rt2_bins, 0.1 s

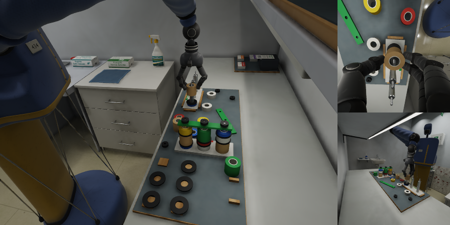R 786 -9 140, -1 -1 -100, -91 41 1, 42, tips 0 -33 176, 15 32 178, -15 32 178. Camera 561 -896 600, 9 82 -56, 98 -16 -8

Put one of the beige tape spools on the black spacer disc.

0 128 128 118 128 128 128 209 128 128 128 128 128 128 128 128 128
